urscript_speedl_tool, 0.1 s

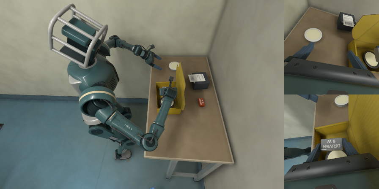R 114 853 688, 0 69 73, 100 -2 2, 68. L 83 820 928, 79 61 -4, -5 -1 -100, 110. Base. Camera 965, -6 79 61, 100 7 0

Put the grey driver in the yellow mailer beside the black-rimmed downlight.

speedl(in_tool([0.126, 0.025, 0.127, -0.07, 0.06, 0.15]), a=5) # right
rq_move(116) # right
speedl(in_tool([0.000, 0.000, 0.000, 0.00, 0.00, 0.00]), a=5) # left
rq_move(0) # left
set_base([0.000, 0.000, 0.00])
